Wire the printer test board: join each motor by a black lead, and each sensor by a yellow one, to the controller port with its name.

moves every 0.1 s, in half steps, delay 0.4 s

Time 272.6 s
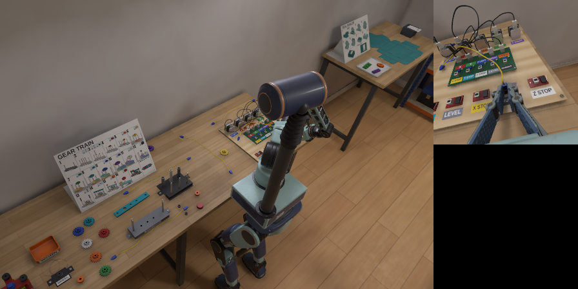C545 R634839612453570553574499567011e610723569

hold
hold
R500498500500500500510
R500500500
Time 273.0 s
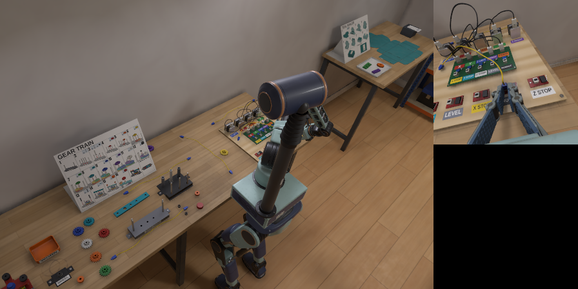C545 R634839612454572552575499566011e609721568

hold
R501502499
R506498495
R511492488
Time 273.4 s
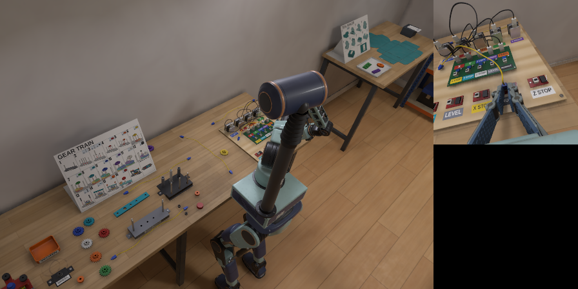C545 R634838612455573552575499566018e609721568

R518484478
R526476472500500500511e509488492
R532458466e506478486
R532442466
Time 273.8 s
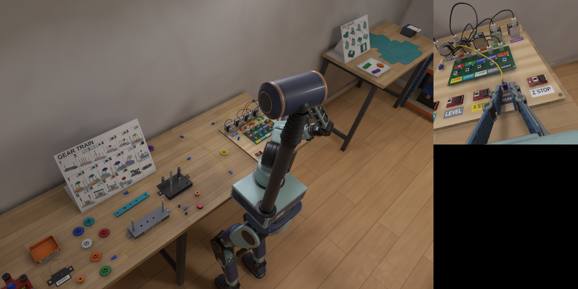C545 R635838611455573552575500566021e609720568

R530426465
R529416466
R523432474
R515456484
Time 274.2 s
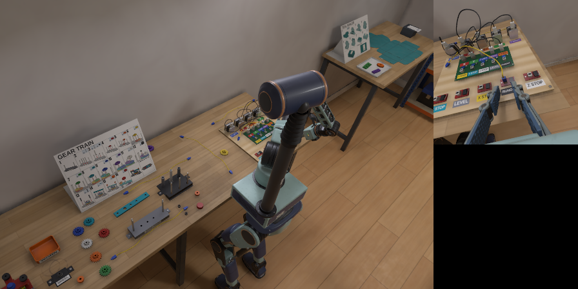C545 R640831605455573552575499566032e611718566

R507482493500498500500
hold
R500500500
hold
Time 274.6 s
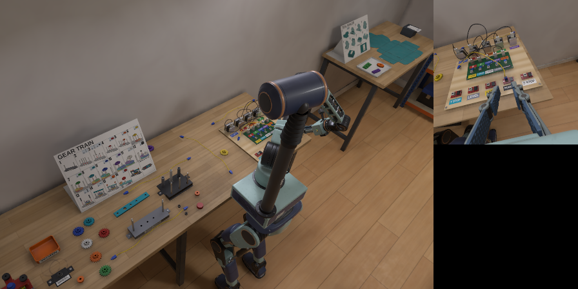C545 R646815598455573552575499566032e611706559

R499500501
R489496502
R476490506e477488502
R454480509e460476498
R434468513e445460490
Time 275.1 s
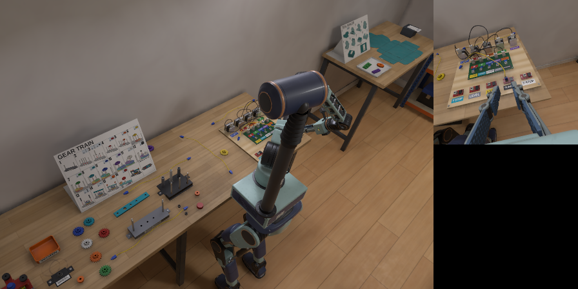C545 R646814598455573552575499567032e611706558

R414458518
R398450521
R388448522
R385446522
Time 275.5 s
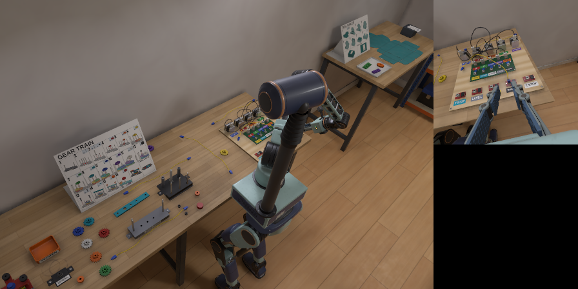C545 R639811600455573552575499567032e603700557

R390448521e427446439
R393448521497500500500
R397454520492502494500
R408464517487504488500
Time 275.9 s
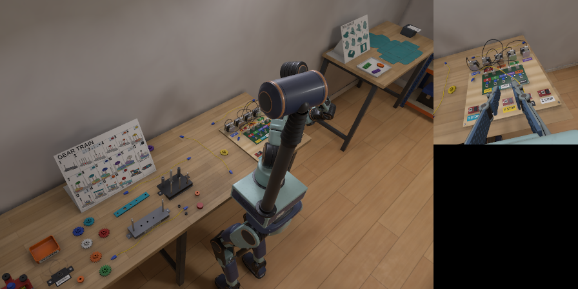C545 R620801604455573552575499566032e590690551

R423476513476506482500
R434486510465510472500
R444494510457516466500e416508484
R447500510451520466500e388536522
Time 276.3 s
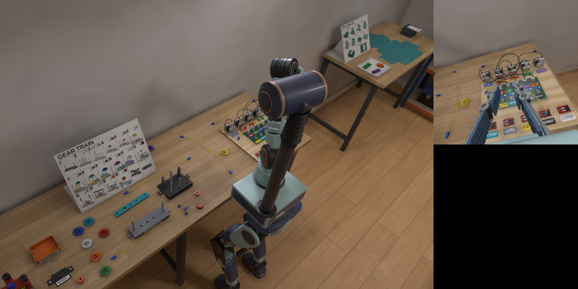C545 R594790610459576550576499565032e572676531

R444504510447522464500e374564548
R439508509445524466500
R436520509445528468500
R437536508444530473500
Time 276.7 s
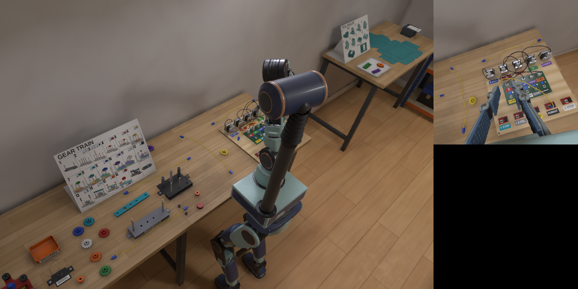C545 R582787612476591533580500560032e562675525

R442562507443530478500
R449584506442532482500
R459598502447532488500
R469602498454528493500
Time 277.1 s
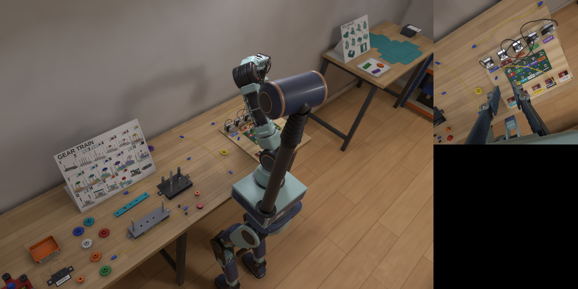C545 R569787615503600497590499544032e537692539

R481594493465522497500
R488584492476516500500e539598543
R494566490489510502500e516564524
R498548491e501530507
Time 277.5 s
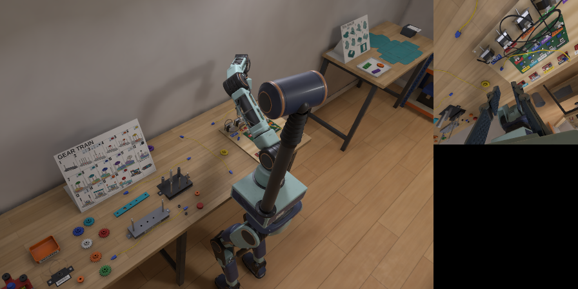C545 R557803617512589456597498524032e536722563

R500530494500502503500
R502518496
R501508499
hold
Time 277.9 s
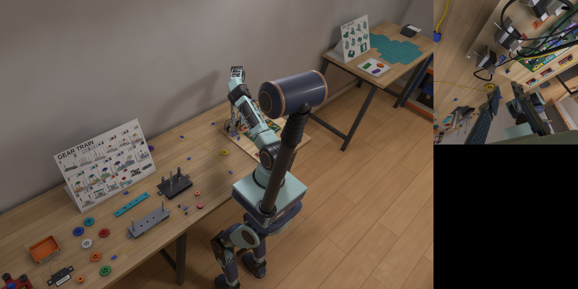C545 R554822616509579439599499512032e543745573

hold
hold
hold
R503498492504504502500
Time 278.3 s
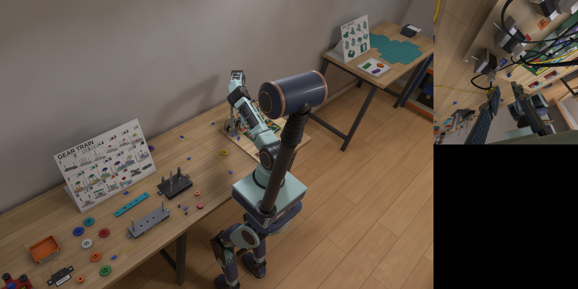C545 R554825615508579439599500512032e543746573

R509498484508512500500
R517496483513524499500
R525496489516534499500
R528498499516540499500
R526498509511540498500
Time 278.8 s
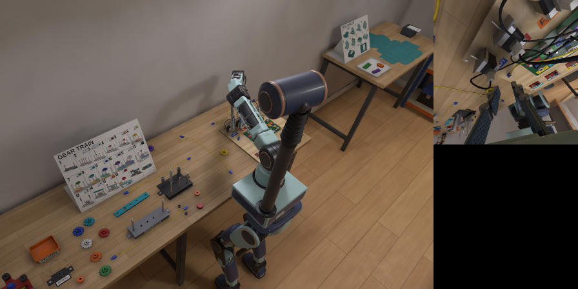C545 R555825614505580440600500509032e542744573

R517500517507532499500
R509500516503520500500
hold
R500500503500502500500
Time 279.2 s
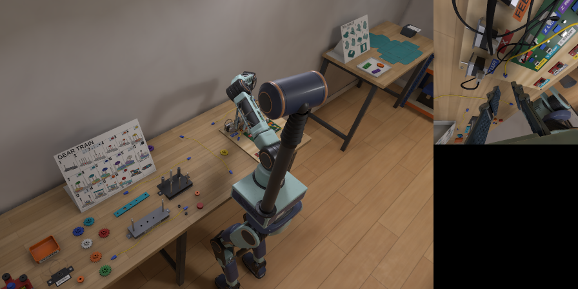C545 R561825612490587451598500480032e541732569

hold
hold
hold
R499508493501496507500
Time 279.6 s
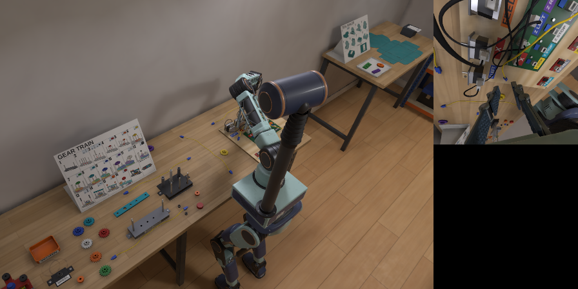C545 R562825615485587453596501471032e543732570

R499516487503494519500
R500530479507488534500e521496508
R499538472507486544500
R497542473505488539500
R500538482504492526500
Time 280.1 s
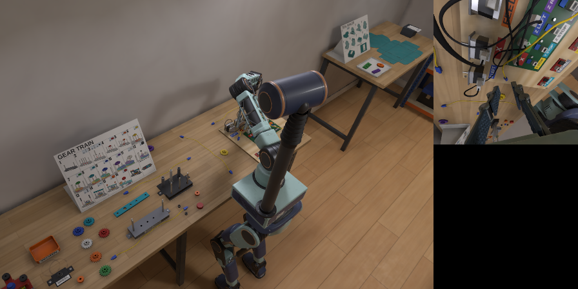C545 R562825614484587454596502472032e543731570

R499532487502494511500
R499524493
R499516496500500500500
R500510497
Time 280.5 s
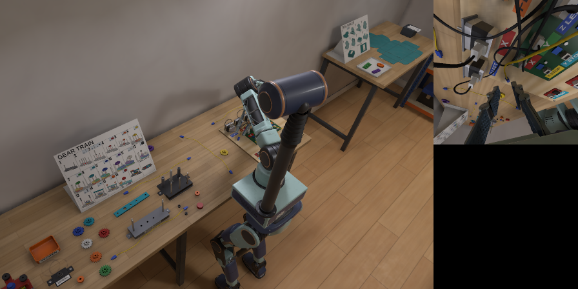C545 R562834608464582455593531482032e551732574

hold
R500502500500500500468
hold
hold
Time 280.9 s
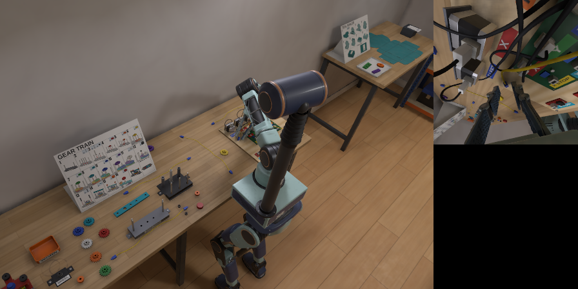C545 R561839607462581455592535483032e551734574

hold
hold
hold
hold
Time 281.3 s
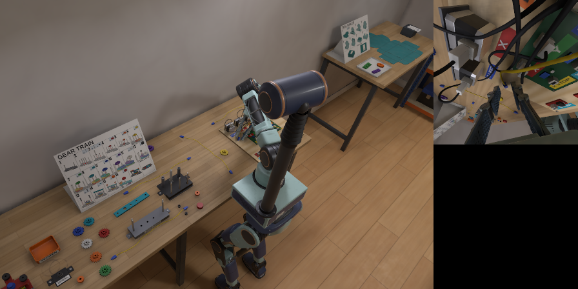C545 R562839607461581455592535483025e552734574

hold
R503494500
R503484500
R508470500501504499500
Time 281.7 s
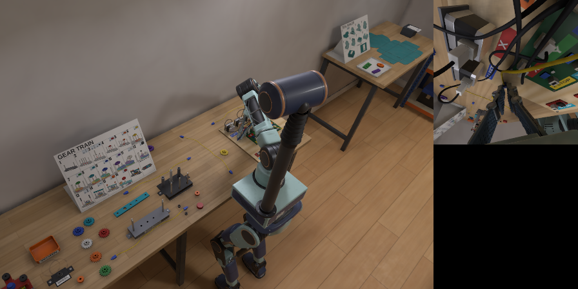C545 R561839607461581455592535483008e552734574

R517456501503508495500
R532444506509520489500e491446478
R548438508515530484500e486432467
R566442514524540476500e483422457
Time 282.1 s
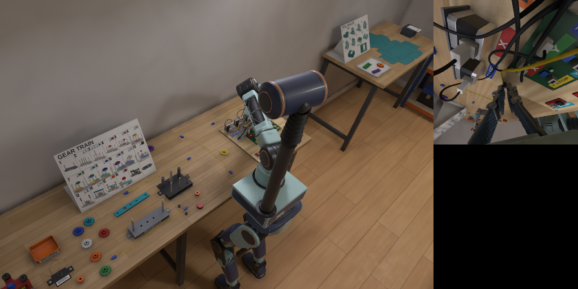C545 R562837607461581455592535483008e552733574

R581452519530548468500e475424448
R588462526535548461500e462436443
R590472529538544455500e452452443
R591480536541538453500e441472446
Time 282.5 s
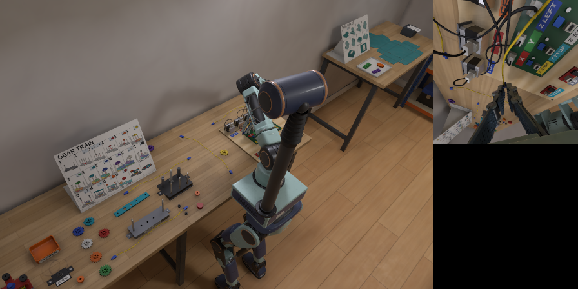C545 R568826608462586467591530472008e550722569

R587488543541534450500
R579496550541532447500
R573502555540528446500e424542474
R562512555534522451500e430562490
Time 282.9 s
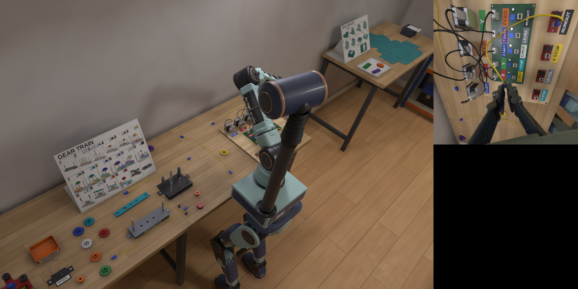C545 R587817612481598501583516447008e543707558

R548522548528516459500e445570501
R535534539522512470500
R521540527512506481500
R513548518505502490500
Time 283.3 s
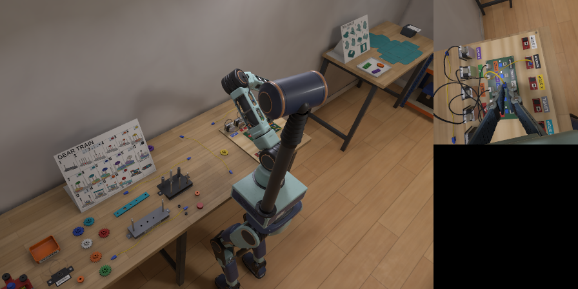C545 R605815622522593530573505432008e529710551

R508550512
R507546507
R505536506
R503526503
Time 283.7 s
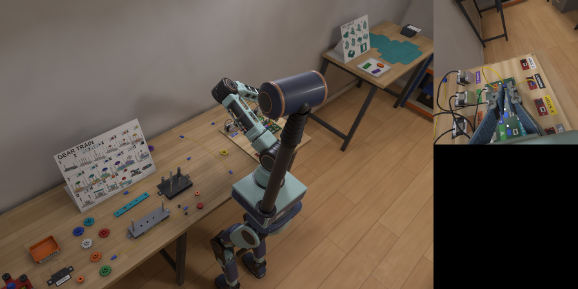C545 R613820630545580540566500425008e522723553

R501516501
hold
hold
hold
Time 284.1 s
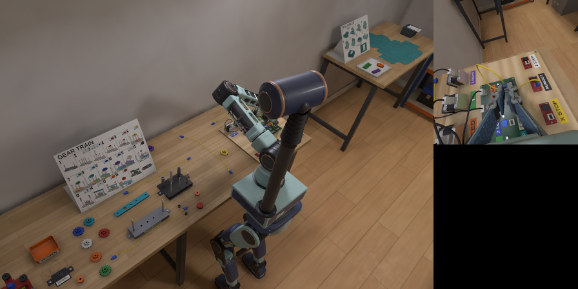C545 R615830632546579540566499425008e524729557

hold
hold
R497500508496500501500
R495500512491500502500
R498500510e508498506
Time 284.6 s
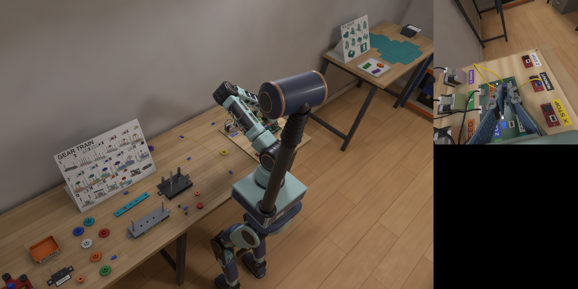C545 R615832632546579541567499425008e524730558

Re505496503
R500502500500500500500
R500506500
R500508500
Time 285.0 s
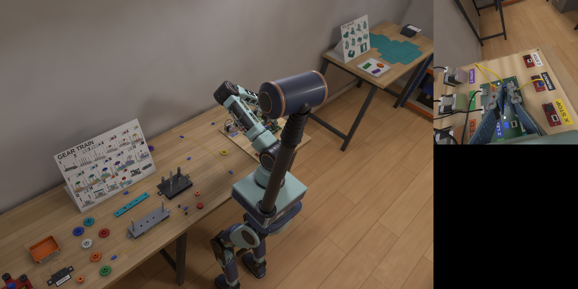C545 R615832634545581537566497425008e525730559

R500508500
R500508500
R499510501
R499512501
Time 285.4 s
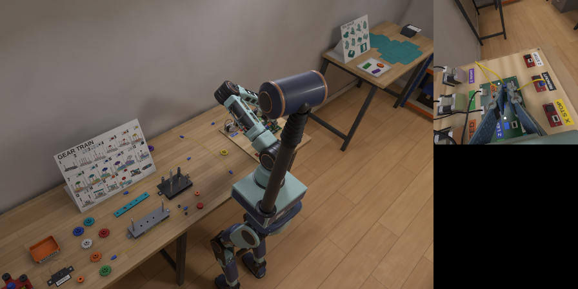C545 R615833634545581537566497425008e525730559

R499516501
hold
hold
R499502501495500507500
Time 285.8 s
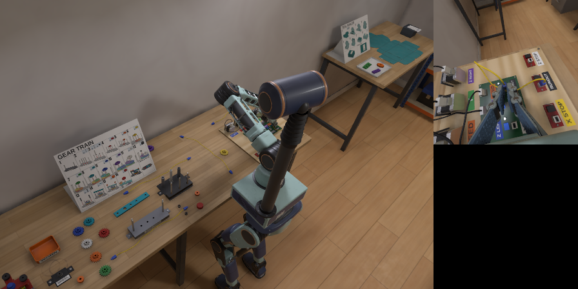C545 R615833634546580538566497425008e526731560

R499492501494500511500
R500492500494500508500
R499496501
R499504501
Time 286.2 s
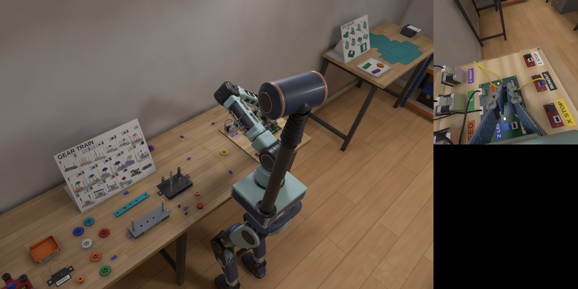C545 R615834634546580538566497425008e525731560

R500506500
R499508501
R499510501
R499514501
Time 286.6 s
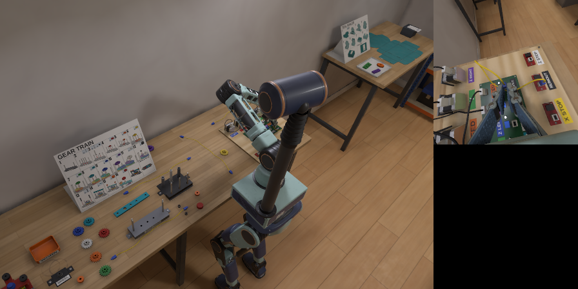C545 R615833634543584535566497425008e528729561

R499516501
hold
hold
R500502500501500504500
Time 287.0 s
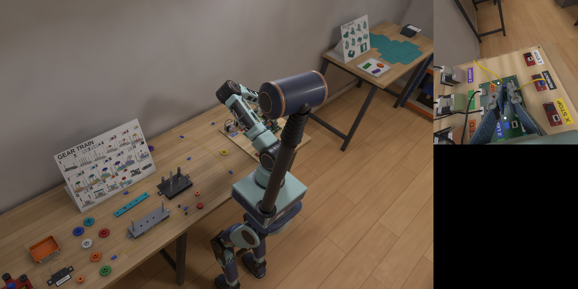C545 R615834634543583535566498425008e527730561

R500492500
hold
R499494501
R499502501
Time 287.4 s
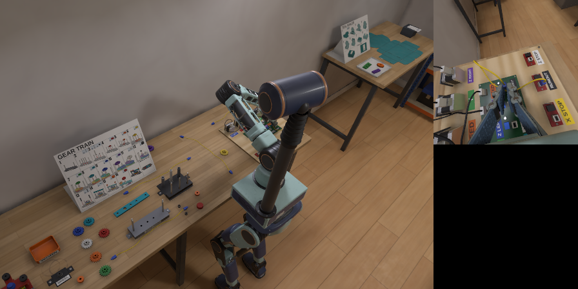C545 R615834634543583536566498425008e527730561

R500506500
R499508501
R500512500
R500514500
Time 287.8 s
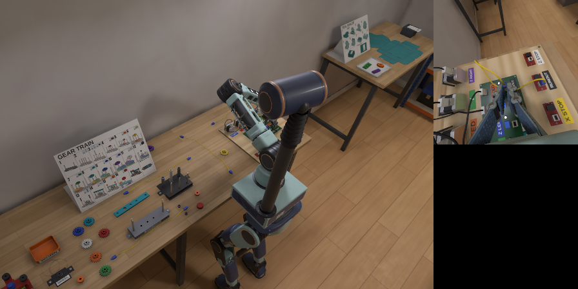C545 R615833634542583536566499425008e529728561

R500516500500498503500
hold
R499516501
hold
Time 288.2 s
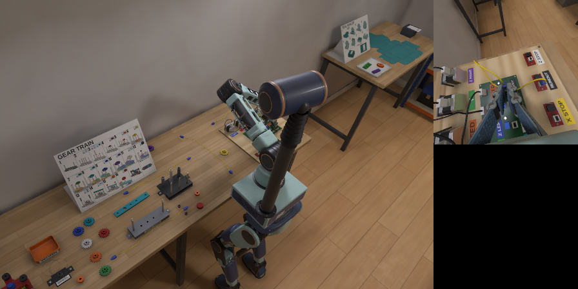C545 R615834634543583537566499425008e529728561

hold
R499522501497500503500
R500526500496500504500
R499532501
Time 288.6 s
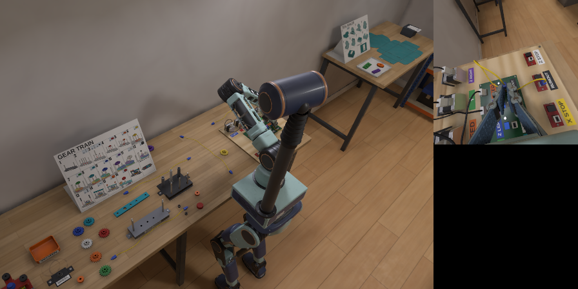C545 R615834634542583538566500425008e529728561

R499530501
hold
R499524501
R499516501
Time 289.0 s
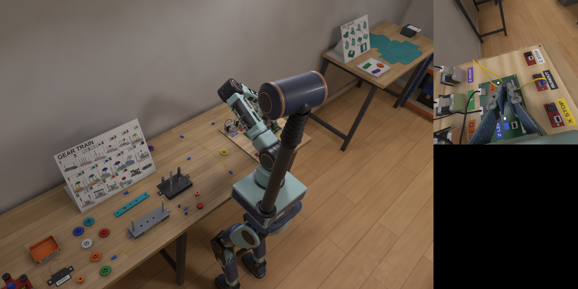C545 R615835634542583537566500425008e529728561

R501506501
R501500501
R500496503
hold
